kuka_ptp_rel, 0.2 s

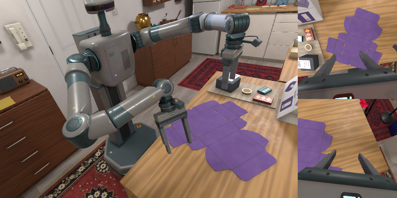R joints 74 38 -72 109 55 -102 90, 672 -221 922, 37 -19 -91, -46 -89 0, 92. L joints 103 19 -93 65 99 -95 44, 741 139 1062, 3 -1 -100, -4 -100 1, 95. Torso joints 668. Base. Camera 897 -594 1488, -56 59 -58, 78 61 -13

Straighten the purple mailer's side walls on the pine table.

R: PTP_REL {A1 0.94, A2 -2.77, A3 -2.59, A4 0.44, A5 0.25, A6 -0.15, A7 3.97}
R: GRIP(52.2)
L: PTP_REL {A1 -2.80, A2 3.12, A3 -0.04, A4 2.50, A5 -4.04, A6 6.24, A7 -5.47}
L: GRIP(55.3)
